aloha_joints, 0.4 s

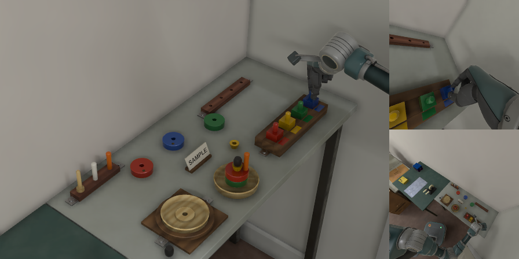R joints -28 37 48 95 19 -71 44, 247 -668 68, -1 -1 -100, 26 -96 1, 1, tips 15 36 124, 16 60 126, 6 44 68, -10 41 61, -22 40 55. Torso joints 771. Base. Camera 310 770 1077, 14 -76 -63, -98 -19 2
[-0.494, 0.641, 0.839, 1.666, 0.336, -1.232, 0.776, 0.01, 0.015, 0.036, 0.124, 0.016, 0.060, 0.126, 0.006, 0.044, 0.068, -0.010, 0.041, 0.061, -0.022, 0.040, 0.055, 0.771, 0.000, 0.000, 0.000]

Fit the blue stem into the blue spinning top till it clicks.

[-0.494, 0.641, 0.838, 1.666, 0.335, -1.231, 0.776, 0.05, 0.016, 0.031, 0.124, 0.016, 0.063, 0.125, 0.006, 0.044, 0.070, -0.010, 0.041, 0.061, -0.022, 0.040, 0.056, 0.771, 0.000, 0.000, 0.000]
